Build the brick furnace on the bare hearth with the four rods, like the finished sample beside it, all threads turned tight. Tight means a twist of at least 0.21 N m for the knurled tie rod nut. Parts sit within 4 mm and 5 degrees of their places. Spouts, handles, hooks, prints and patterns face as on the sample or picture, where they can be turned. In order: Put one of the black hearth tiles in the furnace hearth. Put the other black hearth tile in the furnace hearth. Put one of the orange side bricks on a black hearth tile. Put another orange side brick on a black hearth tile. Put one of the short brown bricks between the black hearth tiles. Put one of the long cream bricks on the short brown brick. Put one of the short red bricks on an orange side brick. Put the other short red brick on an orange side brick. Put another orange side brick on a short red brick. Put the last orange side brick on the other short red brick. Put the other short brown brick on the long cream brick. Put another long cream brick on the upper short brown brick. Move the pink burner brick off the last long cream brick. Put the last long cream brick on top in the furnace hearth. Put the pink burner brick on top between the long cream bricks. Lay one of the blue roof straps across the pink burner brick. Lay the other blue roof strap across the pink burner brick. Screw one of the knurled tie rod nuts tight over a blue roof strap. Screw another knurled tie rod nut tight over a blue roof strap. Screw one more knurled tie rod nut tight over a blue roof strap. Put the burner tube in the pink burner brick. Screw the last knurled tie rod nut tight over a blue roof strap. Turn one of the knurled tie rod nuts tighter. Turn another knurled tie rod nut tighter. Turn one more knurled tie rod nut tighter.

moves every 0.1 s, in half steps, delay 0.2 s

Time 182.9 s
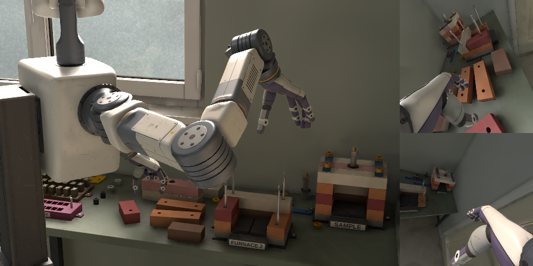C517 R550601589500600500585500552096t515488623i521606624m504606625r487607622l472604602e503591506 L460697716500600500402500481067t515494624i524412626m506412625r490460566l479460559e375609753

L437536523500488500500
L468534512500492500500
L491522503
hold
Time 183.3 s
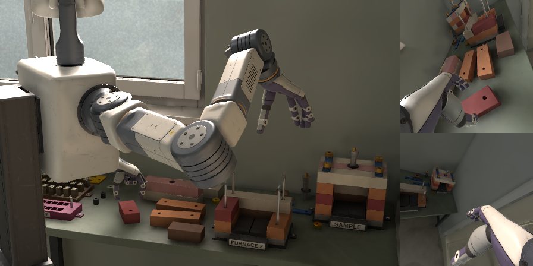C517 R549601589500600500585500552096t515488623i521606624m504606625r487607622l472604602e503591506 L442705722500600500405500469066t515494624i524412626m506412625r490460566l479460559e362605749

hold
hold
hold
hold
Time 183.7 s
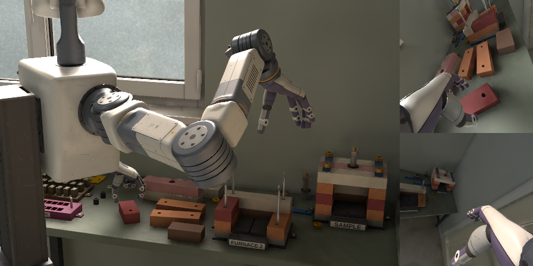C517 R550601589500600500585500552096t515488623i521606624m504606625r487607622l472604602e503591506 L441707723500600500405500468066t515494624i524412626m506412625r490460566l479460559e363606749

L503514499500502500500
L504526498500504500500
L501534498500504500500
L500532500500504500500e521516504
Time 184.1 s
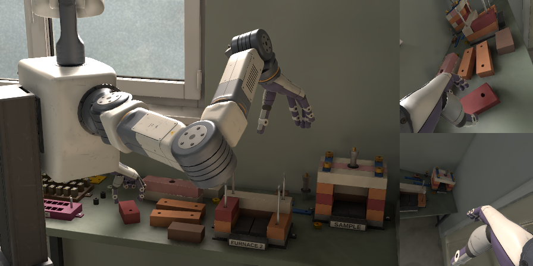C517 R550601589500600500585500552096t515488623i521606624m504606625r487607622l472604602e504591506 L441708722500600500405500469066t515494624i524412626m506412625r490460566l479460559e363607749

L500530500
L501526498
hold
L500506500
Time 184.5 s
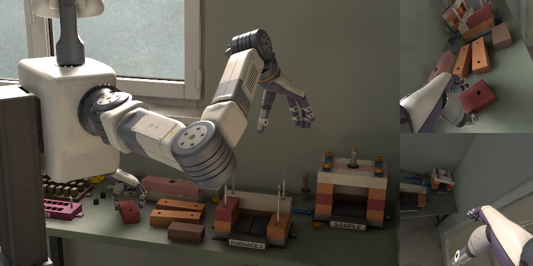C517 R550601589500600500585500552096t515488623i521606624m504606625r487607622l472604602e504591506 L442715722500600500404500471066t515494624i524412626m506412625r490460566l479460559e367610750

hold
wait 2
Lt500494500i500504500m500505500
hold
Li500504500m500505500
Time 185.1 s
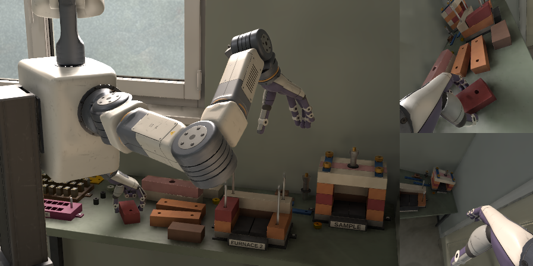C517 R550601589500600500585500552096t515488623i521606624m504606625r487607622l472604602e504591506 L442716722500600500404500471066t515494624i524412626m506412625r490460566l479460559e368611750

Lt500496500i500504500m500505500
Lt500496500i500505500m500505500
Lt500496500i500505500m500505500
Lt500501500i500505500m500501500
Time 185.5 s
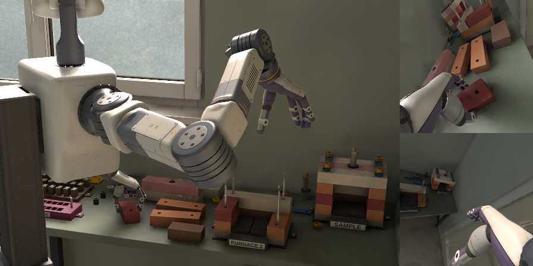C517 R550601589500600500585500552096t515488623i521606624m504606625r487607622l472604602e504591506 L442716722500600500404500471055t515488624i524417626m506418625r490460566l479460559e368611750

Lt500493500i500503500m500504499
Lt501476496i499510498m500511497r500500498l500500498
Lt503461490i498517497m500517495r500500497
L500490500t504459487i498519496m499520494l500500497
L503470499t504458486i498522495m499522493r500500497
L512450496r500500497l501499498
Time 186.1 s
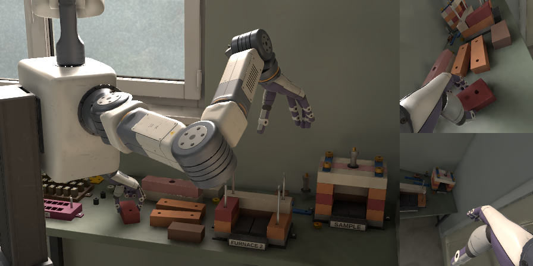C517 R550601589500600500585500552096t515488623i521606624m504606625r487607622l472604602e504591506 L442716722500600500404500471048t515485624i524422625m506421625r490460564l479460558e368611750

L527436491500502500500l501499498
L549432484500506500500r500500497l500499498
L570432477500510500500
L586434470500512500500t503459486r499499497l500500498
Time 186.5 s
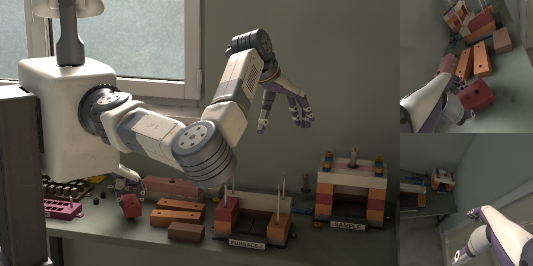C517 R550601589500600500585500552096t515488623i521606624m504606625r487607622l472604602e504591506 L443710722500600500404500471047t515484624i523421625m506422625r491460561l479460556e366608750

L594434470500514500500e571498520
L595436469500514500500l500499498e581498519
L595438469500512500500e586494518
L596440467500512500500r500499499l500499498
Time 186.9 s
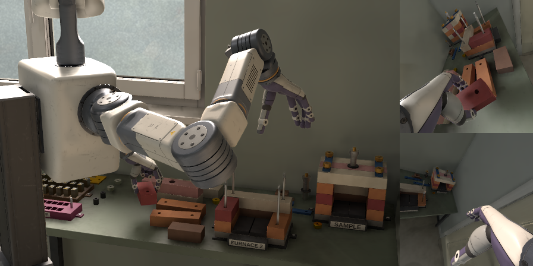C517 R550601589500600500585500552096t515488623i521606624m504606625r487607622l472604602e504591506 L460695716500600500402500479047t515484624i523421625m506422625r490459558l479459553e374608753

L597442468500512500500
L597444468500514500500
L597446468498514499500r500498499
L597446468499512497500
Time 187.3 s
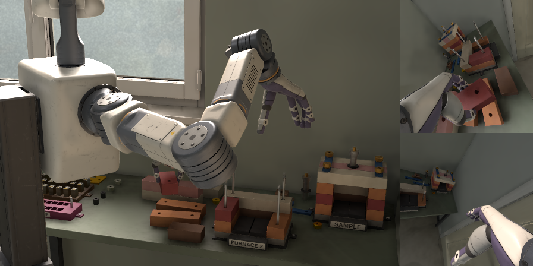C517 R550601589500600500585500552096t515488623i521606624m504606625r487607622l472604602e504591506 L479683710500600500401500487047t515484624i523422625m506422625r490458556l478458551e393606756

L597446468501512498500e596472489
L598444467500514500500
L600444468500514500500
L600446468500514500500
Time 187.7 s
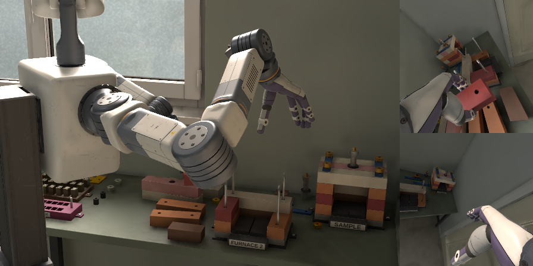C517 R550601589500600500585500552096t515488623i521606624m504606625r487607622l472604602e504591506 L498672704500600500400500496047t515484624i523421625m506422625r490457556l478458551e411603755

L597446468501512498500
L597448468501512498500e583470464
Re501502498 L600450468498514499500e582470458
L604462465498514499500
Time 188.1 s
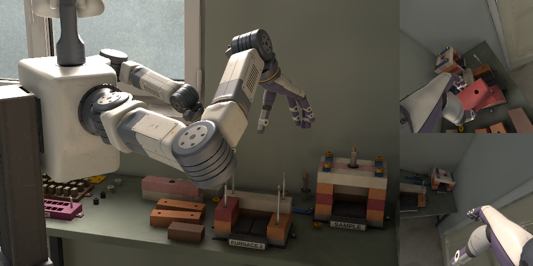C517 R550601589500600500585500552096t515488623i521606624m504606625r487607622l472604602e504591506 L516663698499600500400499505047t515484624i523421625m506422625r490457556l478458551e430597750

L607478465498514499500
L608498463501514498500
L607516465501514498500
L603530467501514498500
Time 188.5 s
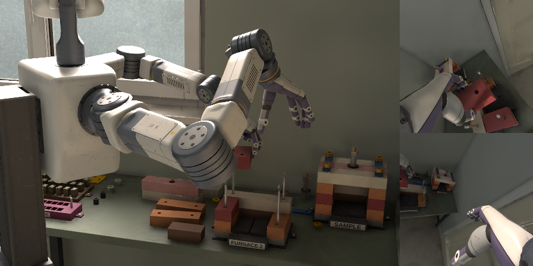C517 R550601589500600500585500552096t515488623i521606624m504606625r487607622l472604602e504591506 L539654691500600500401500516047t515484624i523422625m506422625r490457556l478458551e446593740

L597536468501512498500
L577538474501510498500
L546538485e532526451
L518528498e511516479
